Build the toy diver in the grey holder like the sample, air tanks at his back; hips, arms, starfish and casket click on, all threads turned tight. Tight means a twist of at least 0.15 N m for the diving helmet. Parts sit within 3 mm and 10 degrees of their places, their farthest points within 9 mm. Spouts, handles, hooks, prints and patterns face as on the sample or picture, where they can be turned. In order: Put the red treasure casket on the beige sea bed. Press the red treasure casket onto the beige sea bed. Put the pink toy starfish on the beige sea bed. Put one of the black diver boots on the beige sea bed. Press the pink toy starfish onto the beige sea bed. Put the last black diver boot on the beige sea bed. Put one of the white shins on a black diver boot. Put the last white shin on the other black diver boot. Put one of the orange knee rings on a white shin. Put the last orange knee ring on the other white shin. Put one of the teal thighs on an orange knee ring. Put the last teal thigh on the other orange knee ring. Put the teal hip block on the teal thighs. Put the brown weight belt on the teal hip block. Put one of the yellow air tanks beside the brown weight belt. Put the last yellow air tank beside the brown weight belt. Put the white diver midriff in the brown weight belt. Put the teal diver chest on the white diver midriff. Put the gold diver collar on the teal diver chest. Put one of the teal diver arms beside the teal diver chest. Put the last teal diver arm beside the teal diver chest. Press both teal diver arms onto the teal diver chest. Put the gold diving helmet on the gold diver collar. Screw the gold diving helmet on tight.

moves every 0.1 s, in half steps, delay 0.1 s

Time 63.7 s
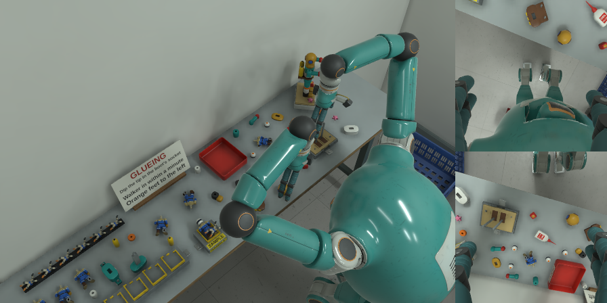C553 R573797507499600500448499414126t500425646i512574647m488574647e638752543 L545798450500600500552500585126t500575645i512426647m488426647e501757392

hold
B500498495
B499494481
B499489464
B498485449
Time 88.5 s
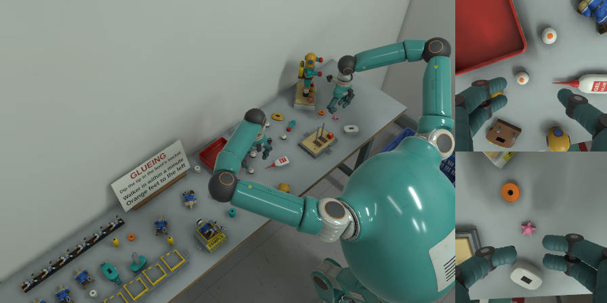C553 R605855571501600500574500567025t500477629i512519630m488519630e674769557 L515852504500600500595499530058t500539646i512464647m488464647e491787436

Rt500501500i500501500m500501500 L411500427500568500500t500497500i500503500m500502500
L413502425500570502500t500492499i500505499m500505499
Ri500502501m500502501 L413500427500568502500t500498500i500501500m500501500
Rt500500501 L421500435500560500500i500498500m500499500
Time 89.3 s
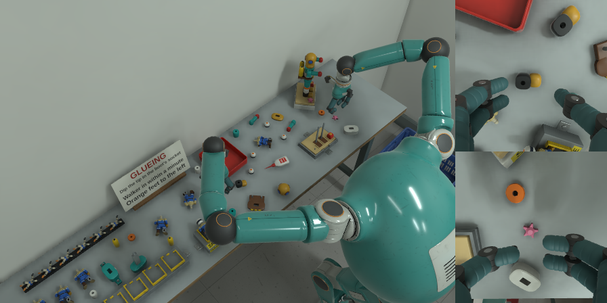C553 R605855571501600500572500569024t500479630i512520630m488520630e672769557 L483852477501600500586500448053t500536645i512465647m488466647e490789403

L496500498500504500500
hold
hold
R500510498 L500510500500498500500
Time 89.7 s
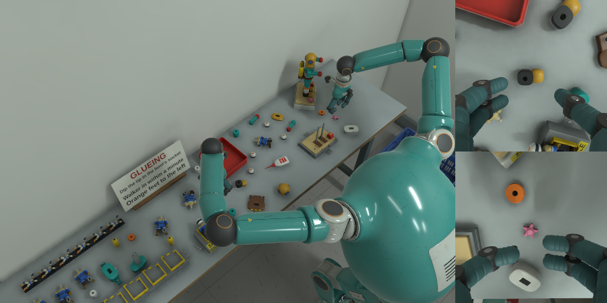C553 R605855571501600500572500569024t500479630i512520630m488520630e673769557 L482852476500600500584500445054t500536645i512465647m488465647e490789402

R500524498500498502500 L500522502e500498504
R500542500 L500540502498496500500
R500554500502498500500 L500550502498494502500
R498550500502498500500 L500550500
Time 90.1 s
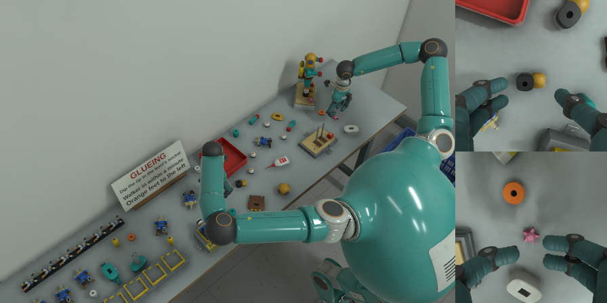C553 R605862571500600500571500570024t500479630i512520630m488520630e671770558 L482858476500600499585500447054t500536645i512465647m488465646e490789403

R498540500 L500540500
R500528500 L502528500
R500518500 L500518500
R500510500
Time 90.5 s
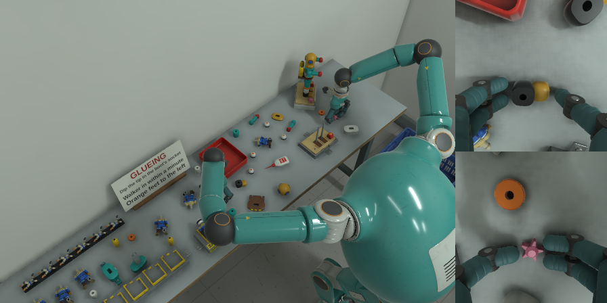C553 R604870570500600500571500571024t500479630i512520630m488520630e667773559 L482866476499600499586500448054t500536645i512466646m488465646e489792404

hold
hold
R502498502t500499500
R502496502
Rt500499500 Lm500498500
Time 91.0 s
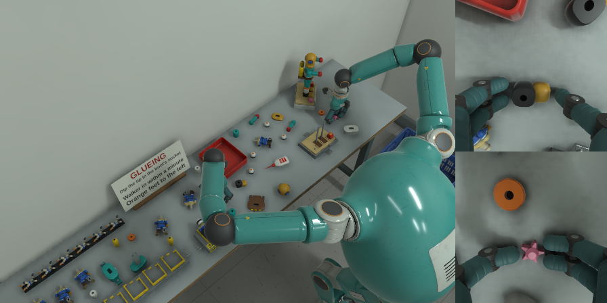C553 R604870570500600500571500571023t500479629i512520630m488520630e667773559 L482866476499600500586501448053t500536645i512466646m488466646e489792404

L500502500i500498500
Rt500504500i500496500m500496500 Lt500496500i500503500m500503500
Rt500505500i500495500m500495500 Lt500495500i500505500m500504500
hold
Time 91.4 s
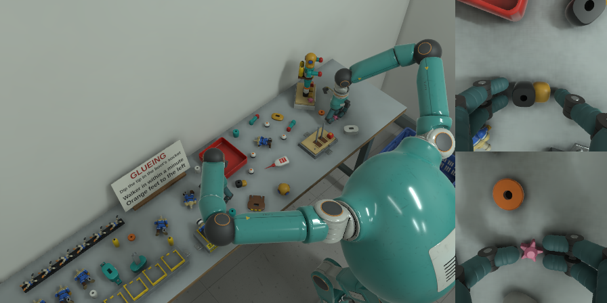C553 R604870571500600500571500571021t500480629i512519630m488519630e668772559 L482866476499600500586500448052t500535645i512466646m488466646e489792404

Rt500503500i500495500m500495500 Lt500495500i500504500m500505500
Rt500503500i500495500m500495500 Lt500495500i500504500m500505500
Lt500495500i500504500
Rt500503500i500495500m500495500 Lt500495500i500504500m500505500
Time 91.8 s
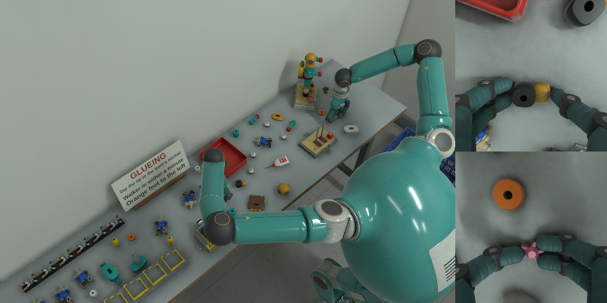C553 R604870571500600500571500571012t500484629i512513630m488513630e668772559 L482866476499600500586500448043t500531646i512471646m488470646e489792404

Rt500500499i500499500m500499500 Lt500495500i500504500m500505500
Rt500502498i500498499m500498499 L500502500t500495500i500504500
Rt500505496i500497497m500497497 Lt500499500i500499500m500499500
Lt500495498i500502499m500502499
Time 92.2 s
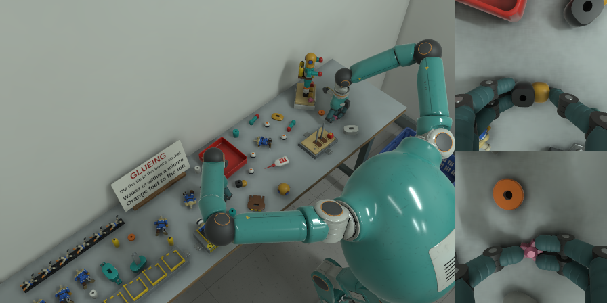C553 R604870571500600500571500571010t500484629i512512630m488512630e668772559 L482866476500600499586500448039t500529646i512473647m488473647e489792404

Rt500507497i500495498m500495498 Lt500491498i500505499m500505499
R498498500i500496499m500496499 L500500500t500488497i500508498m500508498
R500490500 L500492500t500490497
R500478500 L500478500t500490497i500509498m500509498
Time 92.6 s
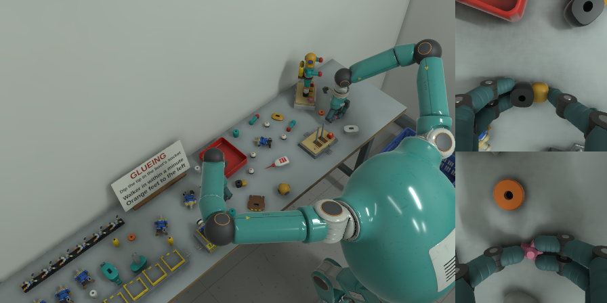C553 R604869571500600500571500571010t500485630i512511630m488511630e668772559 L482865476500600499586500448036t500527645i512473646m488474646e489792404

R500458500 L500458500
R500444498 L500444500
R500452498 L500450500
R500468500 L500466500
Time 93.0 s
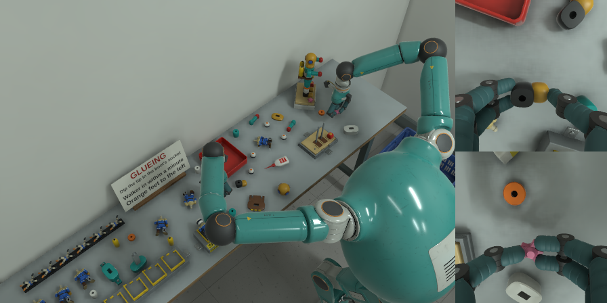C553 R604859570500600501571500571009t500485630i512511630m488511630e672769557 L482855476499600499586500448036t500527645i512474646m488474646e490789403

R500484500 L500484500
R500494500
hold
hold
R502492496500494500500
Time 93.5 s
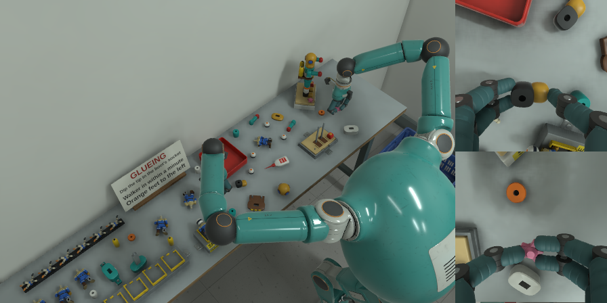C553 R604857570500600500571500571009t500485630i512511630m488511630e672769557 L482853476499600499586500448036t500527645i512474646m488474646e490789403

R504480490500488500500
R508462480500480500500 L500498500
R512446470498470500500
R513436464498464500500
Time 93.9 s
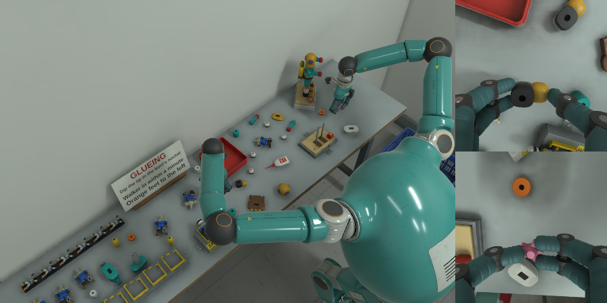C553 R605852568500600501564500577009t500485630i512511630m488511630e675768556 L482853476500600499586500448036t500527645i512474646m488474646e490789403

R513432462498462500500
R513432462500462498500
R513440466500466498500
R510458476498476500500
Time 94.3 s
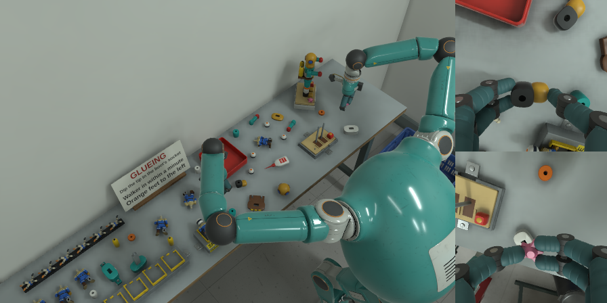C553 R609836559500600501537500593009t500485630i512511630m488511630e683766553 L482853476500600499586500448036t500527645i512474646m488474646e490789403

R504476486498486500500
R502488494
R500496498500498498500t500507495
R500500500
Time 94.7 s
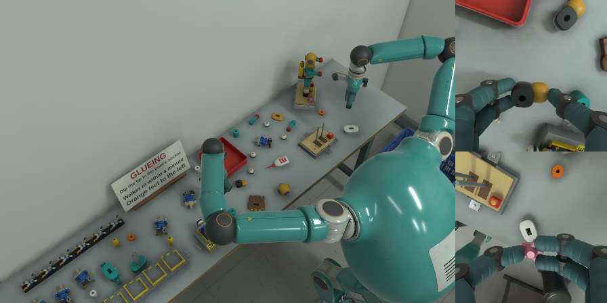C553 R610831556500600500528500596009t500485630i512511630m488511630e685766553 L482853476500600499586500448036t500527645i512474646m488474646e490789403

hold
hold
hold
Re498484490
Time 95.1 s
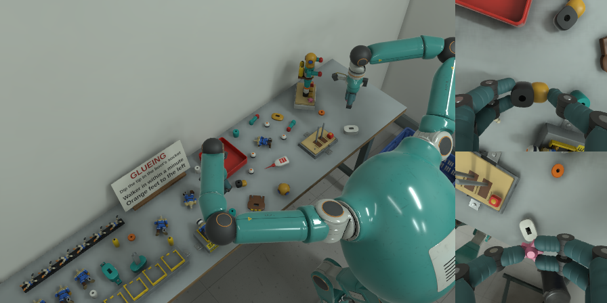C553 R610831556500600500528500596009t500485630i512511630m488511630e684765553 L482853476500600499586500448036t500527645i512474646m488474646e490789403

Re496470482
R498500498e494468478
Re492468476
Re492466474
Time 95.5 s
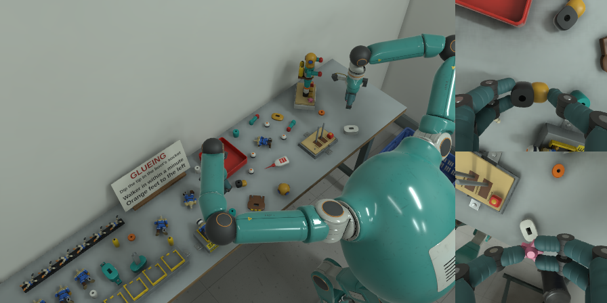C553 R610831556500600500528500596009t500485630i512511630m488511630e683759548 L482853476500600499586500448036t500527645i512474646m488474646e490789403

Re490464472
Re486464470
R498500498e483462466
R502502498e490474474
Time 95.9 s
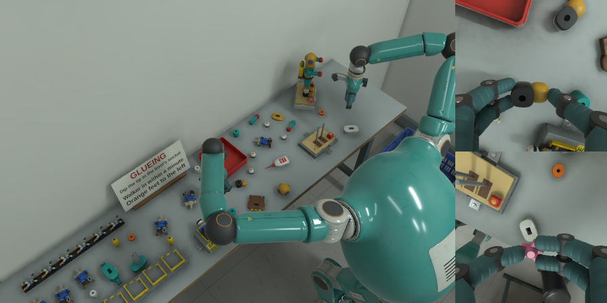C553 R610831556500600500528500596009t500485630i512511630m488511630e680751541 L482853476499600499586500448036t500527645i512474646m488474646e490789403

R516506500e514502498
R534516499e544532519
R556526499e570552525
R568532497e580562523
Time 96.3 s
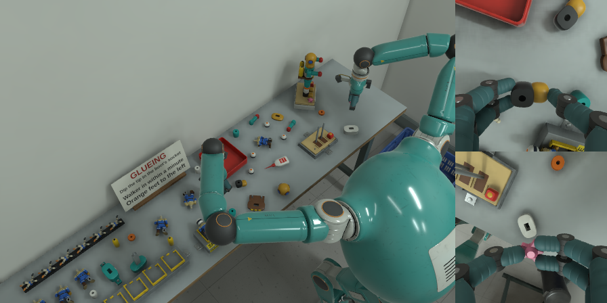C553 R615833556500600500528500596009t500485630i512511630m488511630e684753542 L482853476500600499586500448036t500527645i512474646m488474646e490789403

R566532497e578568519
R558528497e566566513
R542524499500498498500e550560513
R530518502500496498500e532542508
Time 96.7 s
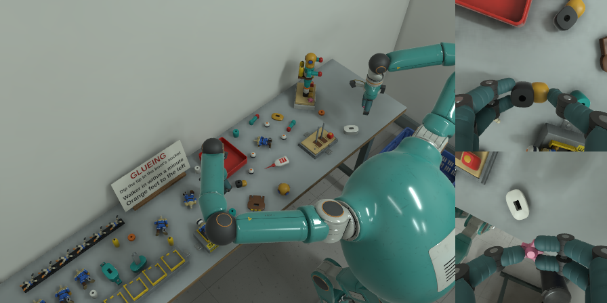C553 R629840555500600500528500596009t500485630i512511630m488511630e701768546 L482853476500600499586500448036t500527645i512474646m488474646e490789403

R526518506500492498500e526518496
R520522514500482500500e514506494
R510524522500470500500
R488518522500462500500
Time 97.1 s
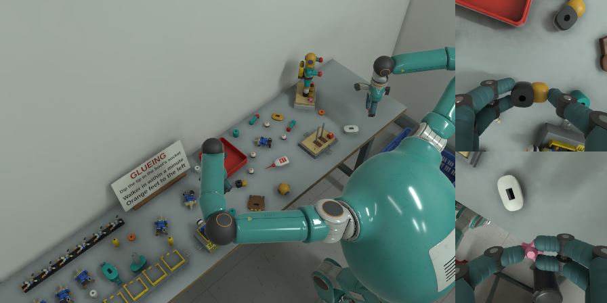C553 R633845558500600500514500599009t500485630i512511630m488511630e706775547 L482853476499600499586500448036t500527645i512474646m488474646e490789403

R470510514500458498500e481618568
R462504499500456498500e465630571
R458500483500454500500
R458498471500452500500
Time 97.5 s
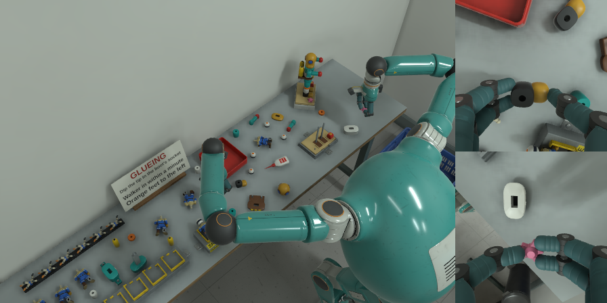C553 R627846559500600500485500599009t500485630i512511630m488511630e702794558 L482853477499600499586500448036t500527645i512474646m488474646e490789403

R453494463500450500500e437548539
R445492455500444500500e427518535
R441490447500438500500e420504533
R439490443498436500500e414492529 Le500496500
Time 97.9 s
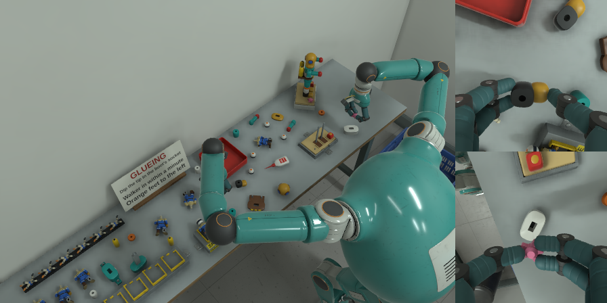C553 R616845550500600500446500584009t500485630i512511630m488511630e688805567 L482853476499600499586500448036t500527645i512474646m488474646e490789403

R437492441498434500500e410486523
R437490443500434500500e404484517
R439490443500434500500e406482511
R437488443498434500500e410472505
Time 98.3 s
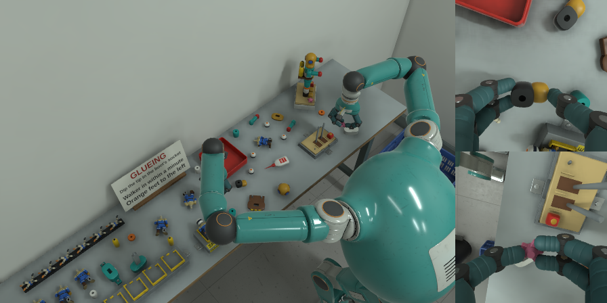C553 R601843535501600500409500541009t500485630i512511630m488511630e662801573 L482853476499600499586500448036t500527645i512474646m488474646e490788403

R439492447498436500500e412480499
R439504455498442502500t500507494i500496499m500497499e420494495 L500500500
R442518467498450502500e434498493
R450538487500466500500e452514495
